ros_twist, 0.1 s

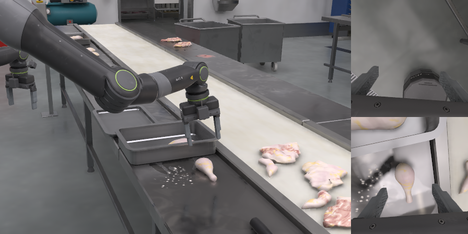R 536 -591 956, 11 -13 -99, 61 -78 17, 80. L 641 234 922, 0 0 -100, 0 -100 0, 110. Camera -651 -1046 1455, 86 40 -32, 42 -91 1

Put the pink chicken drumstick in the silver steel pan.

right_twist: {linear: {x: -0.001, y: -0.008, z: 0.002}, angular: {x: -0.07, y: -0.02, z: 0.04}}
right_gripper: {position: 0.080}
left_twist: {linear: {x: 0.000, y: 0.000, z: 0.000}, angular: {x: 0.00, y: 0.00, z: 0.00}}
left_gripper: {position: 0.110}
